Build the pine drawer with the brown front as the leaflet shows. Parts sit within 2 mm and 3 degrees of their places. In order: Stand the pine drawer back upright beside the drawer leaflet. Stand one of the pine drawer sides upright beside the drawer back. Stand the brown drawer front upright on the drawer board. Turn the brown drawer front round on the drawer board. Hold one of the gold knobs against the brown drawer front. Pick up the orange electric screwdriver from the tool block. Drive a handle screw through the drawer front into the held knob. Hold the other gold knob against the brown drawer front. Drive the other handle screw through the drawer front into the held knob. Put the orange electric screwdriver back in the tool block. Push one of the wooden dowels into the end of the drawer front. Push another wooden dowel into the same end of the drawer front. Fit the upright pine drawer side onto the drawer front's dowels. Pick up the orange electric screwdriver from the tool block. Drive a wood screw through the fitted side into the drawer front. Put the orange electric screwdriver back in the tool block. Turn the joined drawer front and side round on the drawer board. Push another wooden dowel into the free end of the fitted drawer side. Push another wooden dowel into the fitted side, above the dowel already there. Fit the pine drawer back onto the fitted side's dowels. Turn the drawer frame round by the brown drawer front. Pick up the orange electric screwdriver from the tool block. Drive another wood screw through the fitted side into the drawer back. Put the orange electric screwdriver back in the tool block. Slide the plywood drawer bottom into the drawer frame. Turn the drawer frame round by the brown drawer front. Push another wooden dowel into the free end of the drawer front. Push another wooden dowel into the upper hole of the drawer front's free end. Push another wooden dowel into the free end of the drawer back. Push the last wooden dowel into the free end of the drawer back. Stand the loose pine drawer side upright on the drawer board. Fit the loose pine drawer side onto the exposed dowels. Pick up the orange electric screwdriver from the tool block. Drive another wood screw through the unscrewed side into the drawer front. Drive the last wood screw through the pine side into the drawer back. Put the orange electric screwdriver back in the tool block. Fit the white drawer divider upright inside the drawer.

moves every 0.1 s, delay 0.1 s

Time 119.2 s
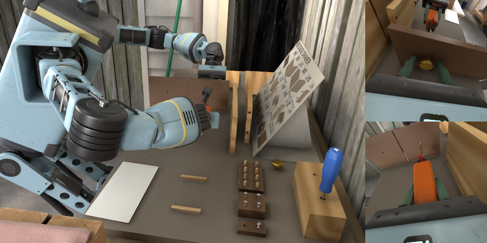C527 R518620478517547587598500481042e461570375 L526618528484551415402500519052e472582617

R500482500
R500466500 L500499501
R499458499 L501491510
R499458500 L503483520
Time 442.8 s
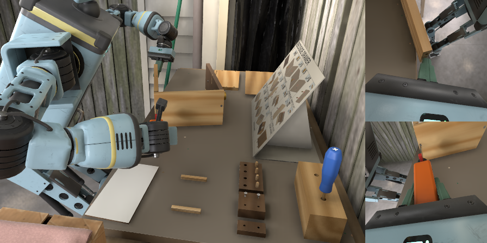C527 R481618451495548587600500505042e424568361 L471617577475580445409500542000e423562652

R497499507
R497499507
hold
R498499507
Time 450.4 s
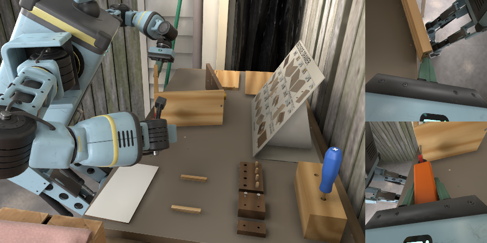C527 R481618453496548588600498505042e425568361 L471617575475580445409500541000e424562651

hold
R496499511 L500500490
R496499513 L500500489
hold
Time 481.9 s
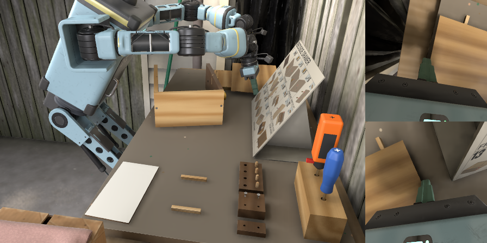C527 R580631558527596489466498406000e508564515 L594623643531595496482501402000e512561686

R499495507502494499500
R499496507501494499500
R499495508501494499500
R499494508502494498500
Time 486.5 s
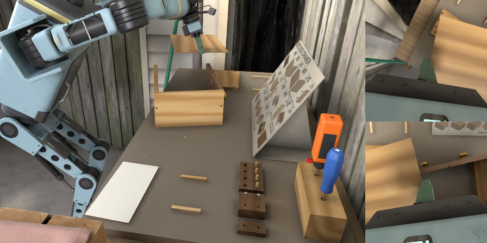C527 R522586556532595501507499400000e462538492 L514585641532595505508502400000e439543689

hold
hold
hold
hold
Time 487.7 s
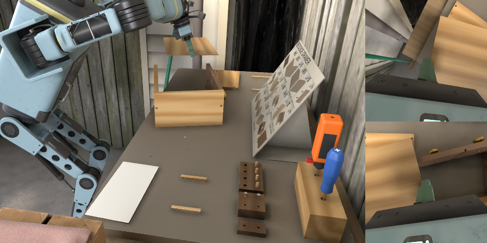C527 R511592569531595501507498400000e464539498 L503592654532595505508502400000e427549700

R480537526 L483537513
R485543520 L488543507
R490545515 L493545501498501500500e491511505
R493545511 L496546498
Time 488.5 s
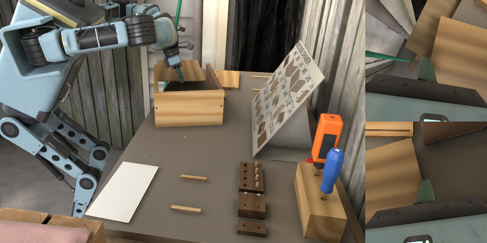C527 R501626578531595500507498400000e467553505 L494625663532595505509502400000e417561707

R499508499 L501509485
L500502490
hold
R497499507
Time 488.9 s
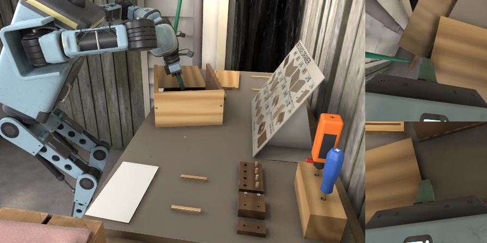C527 R502631575531595500507498400000e468555503 L494630660532595505509502400000e419562706

hold
hold
R498498504503499499500 L500498490498502499500
R497498501503499498500 L500497488498502498500
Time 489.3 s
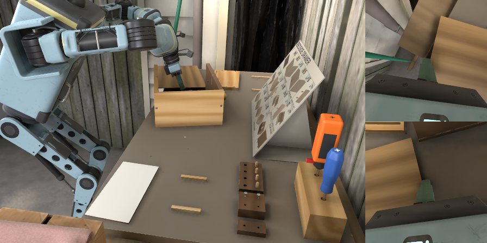C527 R501631575531595500507498400000e468555503 L494630660532595505509502400000e419562706

R496498500504499497500 L499497486499502497500
R496498500 L499497487
R498498502503499499500 L500499489
R499499504 L501500491
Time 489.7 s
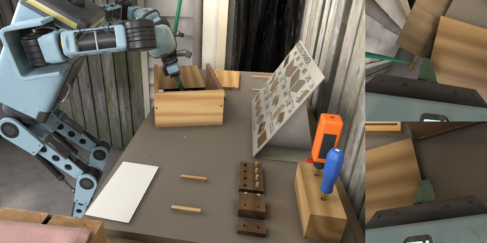C527 R500631572534594502506499400000e468555500 L493629657534594506508503400000e420562706

R499500505 L501500492
R499500505 L501500491
R499499505 L501500491
R499499505
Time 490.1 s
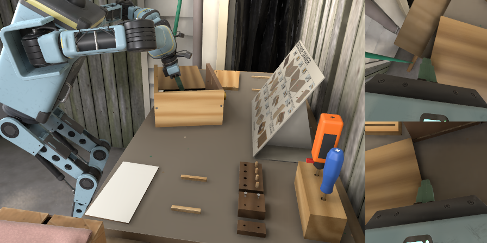C527 R501631571534594502506499400000e468555499 L494630656534594506508503400000e421562706

R499500505 L501500492
L501500492
R499499505 L501500491
R499499505 L501499491
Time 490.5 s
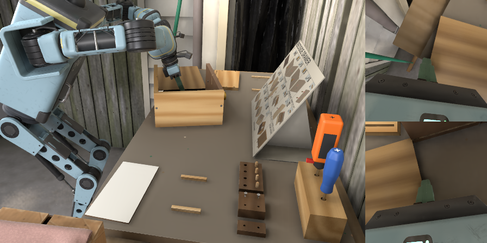C527 R501631571534594502506500400000e467555499 L494630656534594506508503400000e421562705

R499498505 L500498491
R498498505 L500497491
R498498505 L500497491
R499497505 L500498491
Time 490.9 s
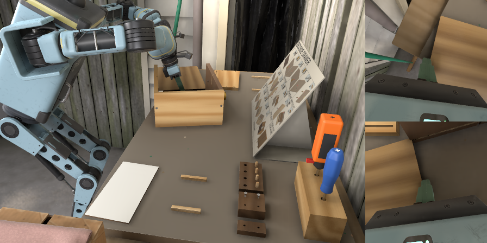C527 R501631570534594502506499400000e467555498 L494630655534594506508503400000e422562705

R499497505 L500498491
R498497505 L501498491
R498497505 L501497491
R498496505
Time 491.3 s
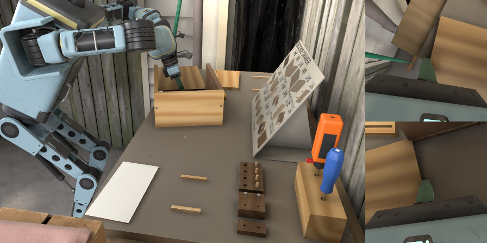C527 R501631569534594502506499400000e467555497 L494630654534594506508503400000e422562705

R498496505 L500498491
R499497504 L500499490
R499497504 L500500490
R499497504 L500500490
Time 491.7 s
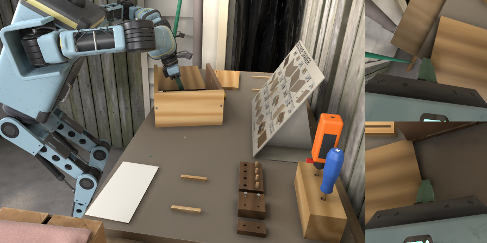C527 R501631568534594502506499400000e467555496 L494629654534594506508503400000e423562705

R499498504
L500499491
R498498505
hold
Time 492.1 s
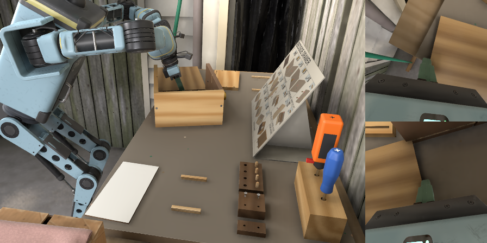C527 R501631567534594502506499400000e467555496 L494630653534594506508503400000e423562704

R499498506
hold
L501500492
R499498503502499499500 L501500489
R499498499 L501501485497502499500
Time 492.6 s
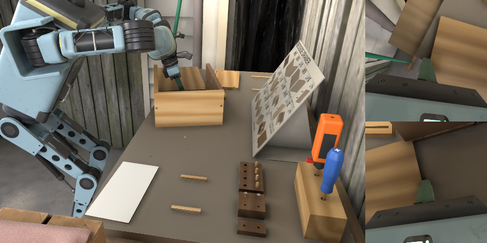C527 R501631567534594502506499400000e467555495 L494630652534594506508503400000e424562704

R500498494 L501501480
R501498489501499499500e497494486 L502500475
R501498483 L502499470
R501498480502499500500 L502500466
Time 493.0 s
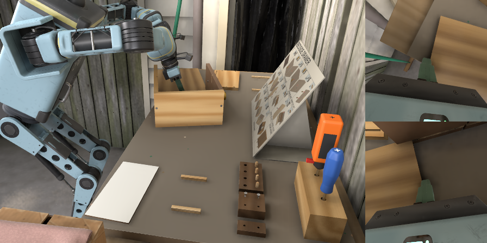C527 R502631561535594500506498400000e466554491 L495630646535594505508502400000e427562702

R501498479 L501500464
R501498478 L502499465
R501498479 L502499465
R501498479 L502498467
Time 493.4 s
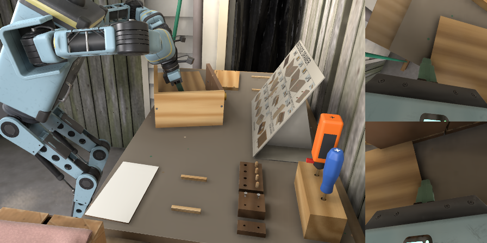C527 R502631549535594500506498400000e464553481 L495631634534594505508502400000e436562696

R501498478 L501498476
R501496478e490496477 Le505499496
R502485475e487488476 L500499495
R502474471
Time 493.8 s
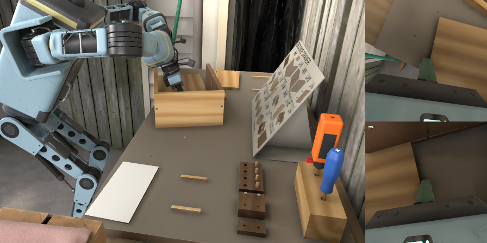C527 R503630539535594502507500400000e460553471 L496631627535594504507501400000e441562691

R503464473 L501499499499500499500
R501463476
R502458479
R502457481
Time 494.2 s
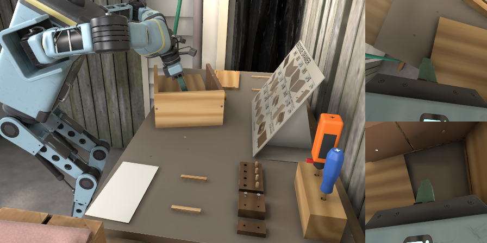C527 R504614528535594503507501400000e453546460 L496630627535593503507500400000e441561691

R502457482e484482487
R501458481e484484488
R502462475e482488485
R503470467
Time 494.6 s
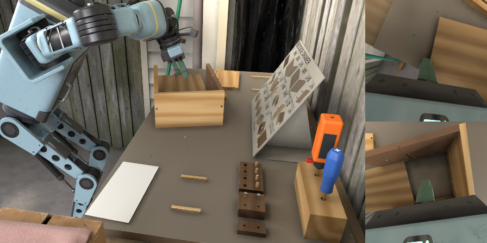C527 R504596520535594503508501400000e446539454 L496630627535593502507500400000e441561692

R504481459
R503492458
R502498473
hold
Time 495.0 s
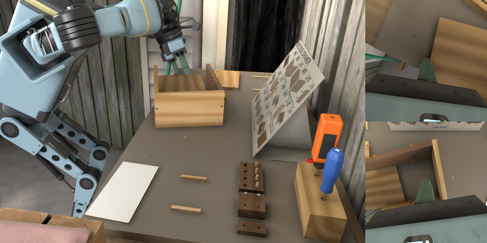C527 R505589503535594504507501400000e437539445 L496630627536593503507500400000e441561692

R501500500499500500500
hold
hold
hold
R500500498503507501500
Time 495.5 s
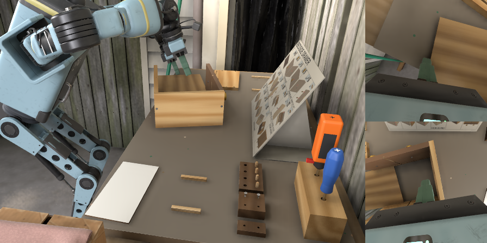C527 R506589503535594503508500400000e436540444 L496630627535593502507500400000e441561692

R500500496507514503500e498499499
R500501495508517503500e497499498
R500501495508517503500e497501497
R500501495508517503500e498502497
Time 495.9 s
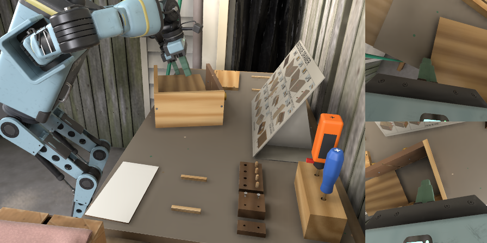C527 R506589501533594504491508401000e435540443 L496630627535593503507500400000e441561692

R501501495508516503500e497501497
R501500496508516503500e497502497
R500501496508516503500e498504497
R500500495508517503500e497504496
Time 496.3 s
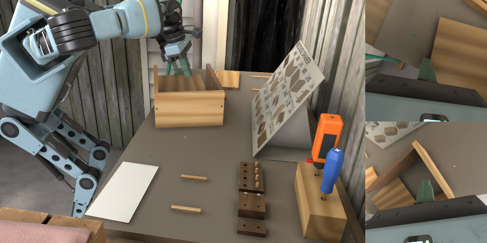C527 R506590499530595508466518408000e434541442 L496630627535593503507500400000e441561692

R500500495508517503500e497502497
R500501495508516503500e497502497
R501501495507516503500e497501497
R501501496507517504500
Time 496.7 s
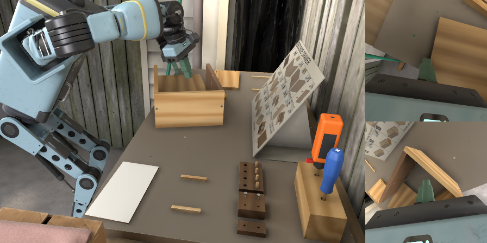C527 R506590497528595512444526422000e433542440 L496630627535593502507500400000e441561692

R500501496507517504500
R500501495507516504500
R500500495507516504500
R501500495507517504500
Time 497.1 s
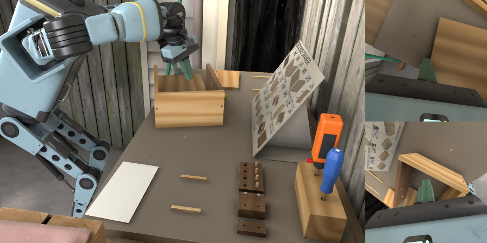C527 R506590495526595515425530441000e432543440 L496630627535593502507500400000e441561692

R501500495507517504500
R500501495507516505500
R500501496507516505500e498499499
R501501496507516505500e498499499
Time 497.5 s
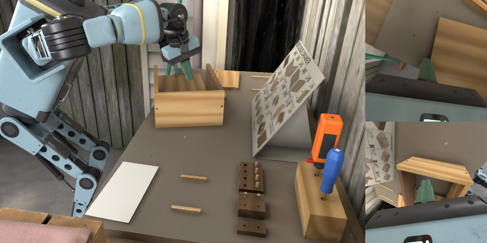C527 R506590493524595519411529465000e431544438 L496630627535593502507500400000e441561692

R501500496507517505500e498499499
R500501495506517506500
R500500495506516506500
R500500495506516505500
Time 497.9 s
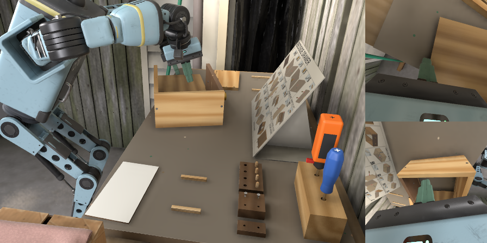C527 R506591491521595523403524491000e430544438 L496630627535593502507500400000e441561692

R500501495506517505500
R500501495506517506500
R501500495506516506500
R501500496506516506500
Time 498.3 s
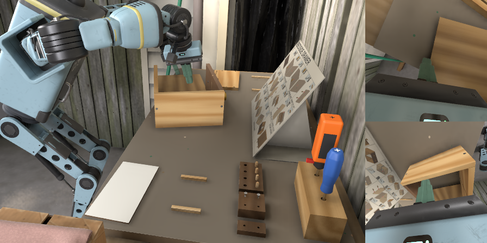C527 R506591489519595526403515517000e429545437 L496630627536593502507500400000e441561692

R500500496506516507500e499498500
R500501495505516507500
R501500495505516507500
R500501495505516507500
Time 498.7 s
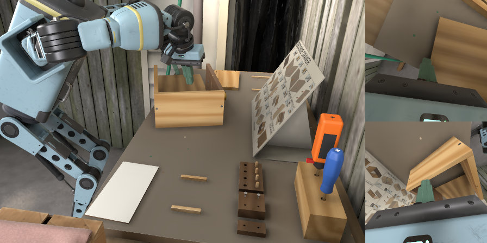C527 R507591487517594530409503541000e429545437 L496630627535593502507500400000e441561692

R500500495505516507500
R500501496505516507500
R501501496505517507500
R501500495505517508500e499498500
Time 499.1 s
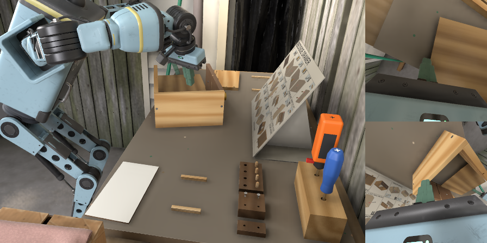C527 R507591485514593533422490561000e429545437 L496630627535593502507500400000e441561692

R500500495505516508500e499498500
R500500495505516508500e499498500
R500501495504516508500
R501500496504516508500
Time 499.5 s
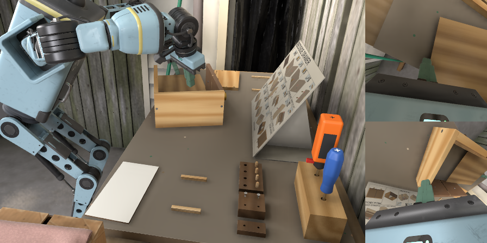C527 R507591483512592537441476577000e429545437 L496630627535593502507500400000e441561692

R500501496504516508500
R500501495504516508500
R500500495504516508500
R501500495504515509500
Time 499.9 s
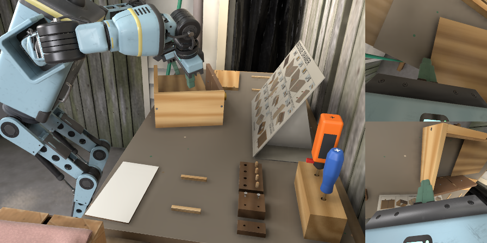C527 R507591481510591540465466587000e429545436 L496630627535593502507500400000e441561692

R501501495504515509500
R500501495504516509500
R500500495504516509500e500496501
R500500495503515509500e501495502
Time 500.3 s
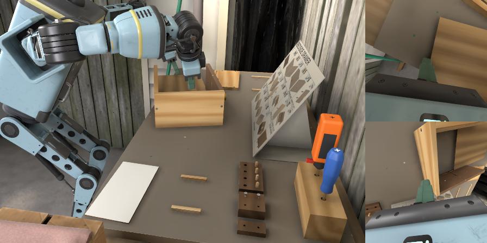C527 R507592479507590543491457590000e429546437 L496630627535593502507500400000e441561692

R501499496503515509500e501500501
R501500496503516510500e502505500
R501501495503516510500e503506500
R500501495503515510500
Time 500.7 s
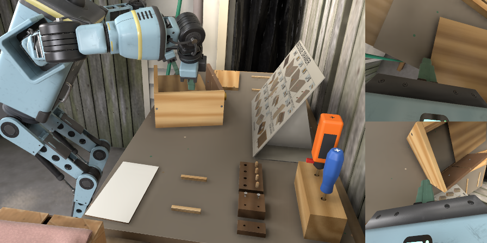C527 R508591477505588546518454587000e430546437 L496630627535593502507500400000e441561692

R500500495503515510500
R500500496503515510500
R500501496503515510500
R500501495503515510500
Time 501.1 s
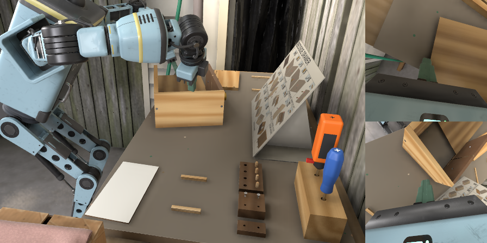C527 R508592475503587549544455577000e430547437 L496630627535593502507500400000e441561692

R501500495503515511500
R501500495502515511500
R500500496502514510500
R500500497501508506500
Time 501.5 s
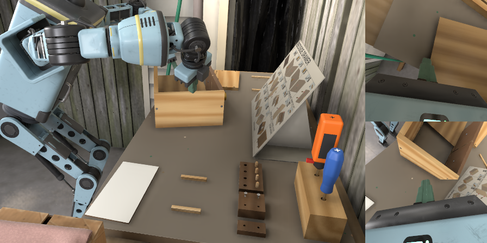C527 R508592473500585553567461563000e431547438 L496630627535593502507500400000e441561692

hold
hold
R500500500500500500500
R500500500500501501500
R500500498501506505500
